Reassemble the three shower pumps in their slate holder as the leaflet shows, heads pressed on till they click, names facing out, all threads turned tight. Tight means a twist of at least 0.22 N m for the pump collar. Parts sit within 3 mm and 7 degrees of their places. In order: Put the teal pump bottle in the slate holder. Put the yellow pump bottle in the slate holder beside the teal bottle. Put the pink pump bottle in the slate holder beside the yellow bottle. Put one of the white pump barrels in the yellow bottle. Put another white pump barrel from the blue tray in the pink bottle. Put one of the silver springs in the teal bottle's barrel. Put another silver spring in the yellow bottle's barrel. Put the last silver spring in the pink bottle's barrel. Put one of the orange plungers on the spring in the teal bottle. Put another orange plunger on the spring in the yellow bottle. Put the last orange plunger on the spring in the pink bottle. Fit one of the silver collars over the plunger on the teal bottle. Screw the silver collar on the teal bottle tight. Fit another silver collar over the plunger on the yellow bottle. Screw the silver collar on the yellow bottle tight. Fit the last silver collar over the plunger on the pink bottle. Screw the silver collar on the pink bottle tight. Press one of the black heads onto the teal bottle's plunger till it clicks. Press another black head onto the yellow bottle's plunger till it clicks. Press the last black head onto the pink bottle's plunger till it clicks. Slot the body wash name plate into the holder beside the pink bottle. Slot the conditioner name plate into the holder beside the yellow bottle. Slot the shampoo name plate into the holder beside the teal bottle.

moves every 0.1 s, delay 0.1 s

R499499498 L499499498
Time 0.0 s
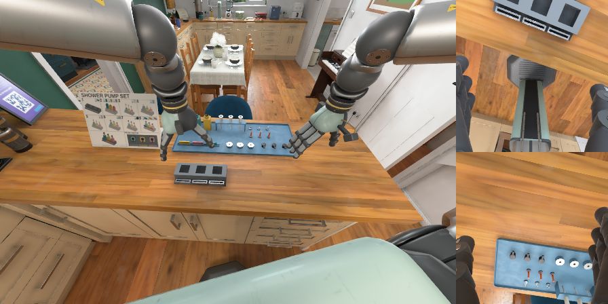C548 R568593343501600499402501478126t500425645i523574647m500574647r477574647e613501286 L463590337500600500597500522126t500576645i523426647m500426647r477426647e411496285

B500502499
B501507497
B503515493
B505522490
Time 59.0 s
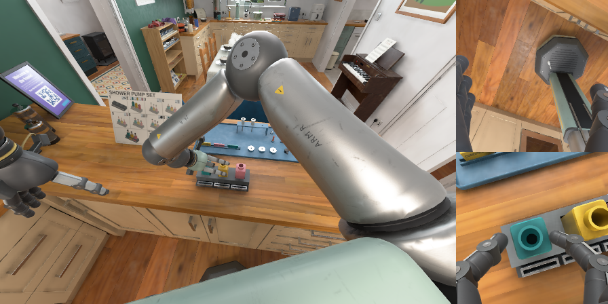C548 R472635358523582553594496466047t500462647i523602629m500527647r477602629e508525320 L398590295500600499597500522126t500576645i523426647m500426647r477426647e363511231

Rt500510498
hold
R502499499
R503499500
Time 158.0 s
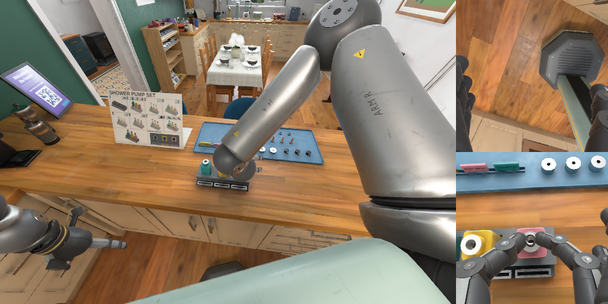C548 R512627353510574566599495490007t500486644i523578644m500510646r477578645e541516329 L395640273500600499598501522126t500576645i523426647m500426647r477426647e352551220

R501502499
R501504499
R501505499
R501505499
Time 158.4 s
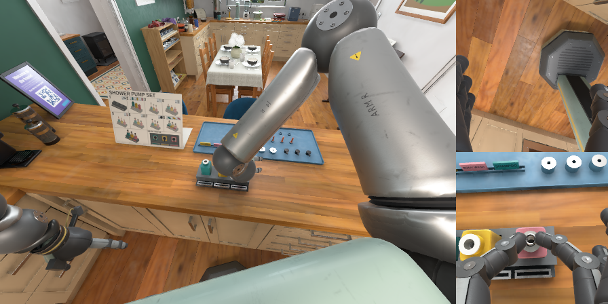C548 R512629353510574566599495490007t500486644i523578644m500510646r477578645e540517330 L395640273500600499598501522126t500576645i523426647m500426647r477426647e352551220

R501505499
R502504499
R502502499
hold
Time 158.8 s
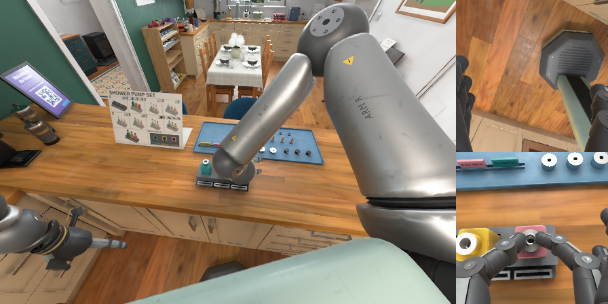C548 R512630353511574566599495490007t500486644i523578644m500510646r477578645e539519330 L395640273500600499598501522126t500576645i523426647m500426647r477426647e352551220

hold
Rt500506498m500492497
Rt500502499m500497499
R501499499t500499500m500501500
hold
Rt500499500
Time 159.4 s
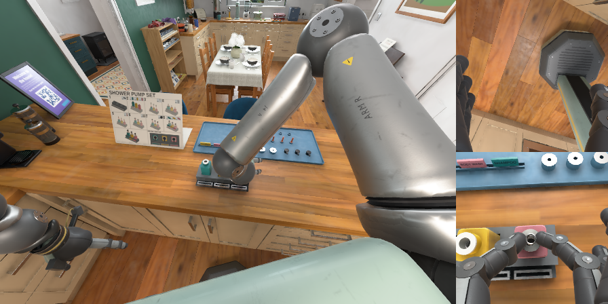C548 R512630353510574566599495490009t500485644i523578644m500511646r477578645e539519330 L395640273500600499598501522126t500576645i523426647m500426647r477426647e352551220

Rt500499500m500500499
Rt500497500i500502499m500503500r500502499
Rt500494500i500509496m500507500r500509495
Ri500513493r500514492
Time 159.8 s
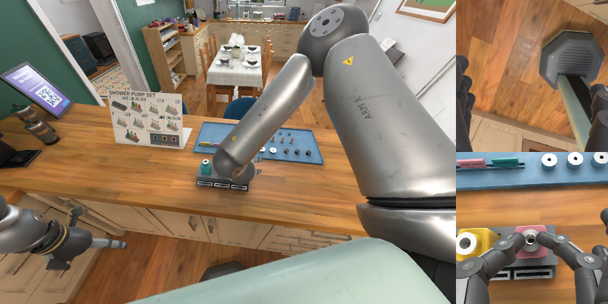C548 R511630353510574566599495490012t500483644i523578644m500513646r477578645e539519330 L395640273500600499598501522126t500576645i523426647m500426647r477426647e352551220

Rt500497500i500516490r500514492
Ri500515490r500512492
Ri500511492r500510493
Ri500506495r500508494
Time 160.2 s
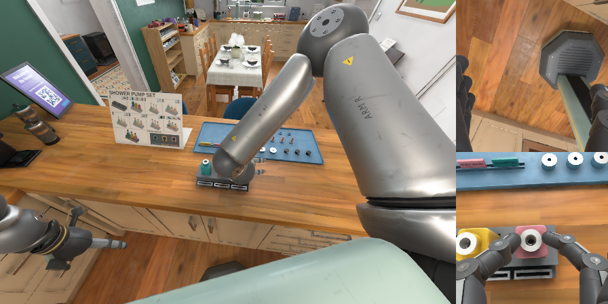C548 R511630353510574566599495490022t500479644i523596635m500519646r477593636e539519330 L395640273500600499598501522126t500576645i523426647m500426647r477426647e352551220

Ri500502498r500506496
Ri500504496r500504497
R501499499i500504496
R501494499
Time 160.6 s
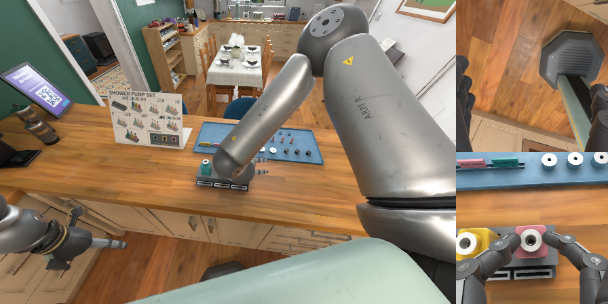C548 R511630353510574566599495490022t500479644i523600632m500519646r477602629e539519330 L395640273500600499598501522126t500576645i523426647m500426647r477426647e352551220

R503488500t500501500i500503497m500499500
R511485507499500501500i500503497m500497500
R521485515497501501500t500505499i500501499m500492498r500498502
R533494524495502501500t500499500i500504497m500501500r500499500
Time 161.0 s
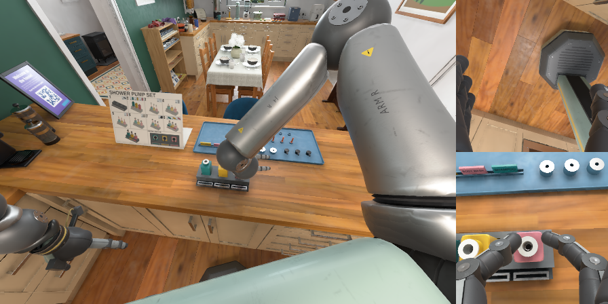C548 R514626356510575565599496489020t500480644i523599633m500517646r477603629e545515330 L395640273500600499598500522126t500576645i523426647m500426647r477426647e352551220

R540504532494503501500t500500501i500502498m500502501e574516502
R544509536494503501500i500504496r500502498e583535500
R546511536494503501500r500502498e579542494
R546511535494503501500e567539488
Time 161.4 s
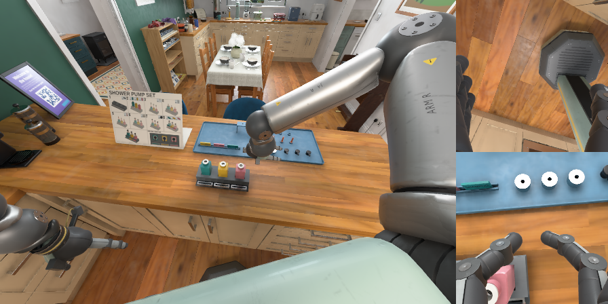C548 R531628369512581557599495485020t500480645i523601630m500518647r477599632e575521329 L395639273500600499598501522126t500576645i523426647m500426647r477426647e351550220

R545511534495503501500r500504496e553534485
R545511534495503501500r500504496e543532484
R545511535494503501500
R546511535494503501500
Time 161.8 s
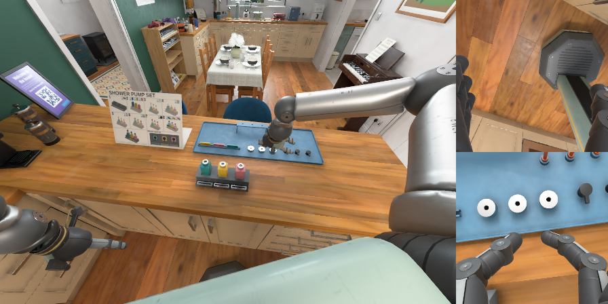C548 R550634384513586549598495481020t500480645i523602629m500518647r477599633e599536324 L395640273500600499598501522126t500576645i523426647m500426647r477426647e351551220

R545511535494503501500
R544511534494503501500
R544510535494503501500r500504496
R544511534494503501500e493515507
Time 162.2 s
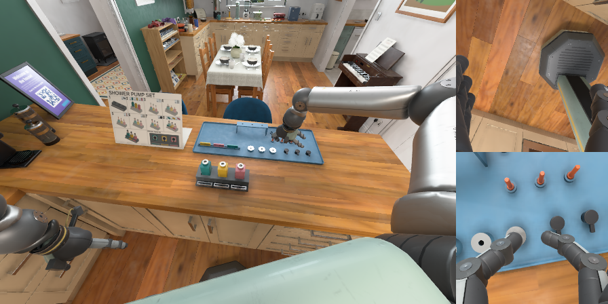C548 R569639399514591539597495477020t500480645i523602629m500518647r477598633e604541321 L395640273500600499598501522126t500576645i523426647m500426647r477426647e351551219

R542511533495503501500
R539510529495502501500
R531507524496502500500r500504496
R522505516498502500500
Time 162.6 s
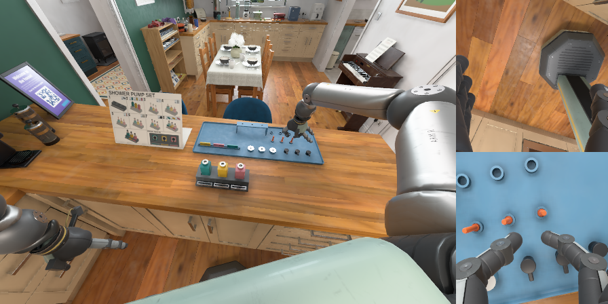C548 R586644413514594530596494474020t500480645i523602629m500518647r477598633e599547325 L395639273499600499598501522126t500576645i523426647m500426647r477426647e351551219

R513502509499501500500
R506500503
R502499499r500504496
hold
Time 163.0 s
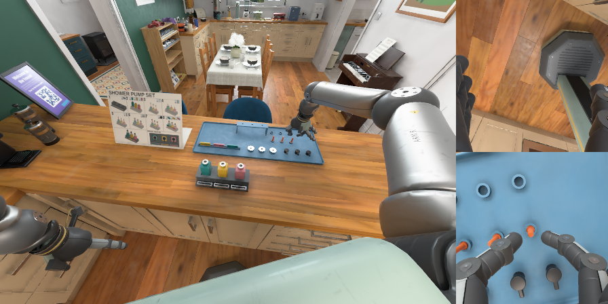C548 R591645417514595528596494473020t500480645i523602629m500518647r477598633e594549328 L395640273499600499598501522126t500576645i523426647m500426647r477426647e351551219

hold
hold
Rr500504496
R499499499
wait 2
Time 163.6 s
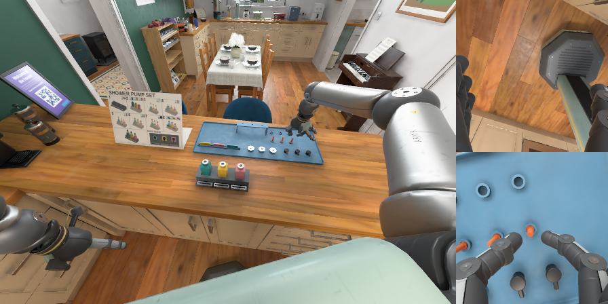C548 R591645417514595528596494473020t500480645i523602629m500518647r477597634e594549328 L395640273499600499598501522126t500576645i523426647m500426647r477426647e351551219

Rr500504497
hold
hold
R500503498r500504496
R500508498
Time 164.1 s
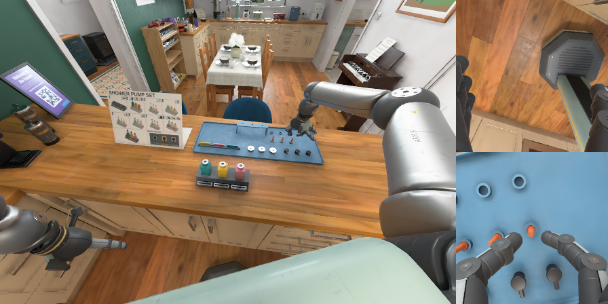C548 R591645417514595528596494473020t500480645i523602629m500518647r477599632e594549328 L395640273499600499598501522126t500576645i523426647m500426647r477426647e351551219

R501513498r500504497
R501515499t500503500m500498500r500503497
R500514499t500506500m500494500
R499510499
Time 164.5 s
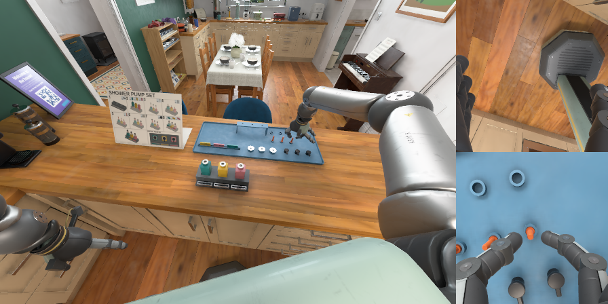C548 R591650416514595528596494472019t500480645i523602629m500518647r477601630e593552329 L395640273499600499598501522126t500576645i523426647m500426647r477426647e351551219

R500505498t500506500m500494500
Rt500506500m500494500
Rt500506500m500494500
Rt500502499m500498499
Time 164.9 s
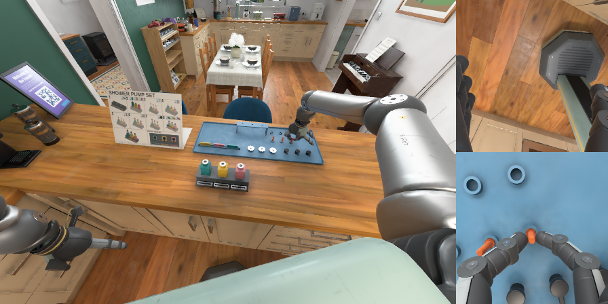C548 R591654416514595528596494473006t500487645i523602629m500511647r477602629e593554329 L395640273499600499598501522126t500576645i523426647m500426647r477426647e351551219

Rt500504498i500499501m500493497r500499501
Rt500507496i500496504m500488494r500496504
R500498499t500509496i500494505m500486493r500494505
R500493499i500494505r500494505
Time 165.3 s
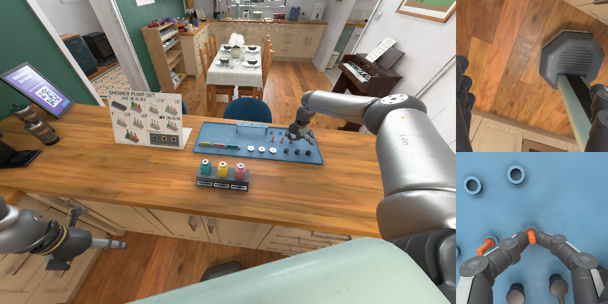C548 R591653416514595528596494473004t500488645i523602630m500510647r477601630e593554329 L395640273499600499598501522126t500576645i523426647m500426647r477426647e351551219

R498486498i500494505m500486494r500494505
R488478493i500494505r500494505
R476473487i500493505r500493505
R461476480
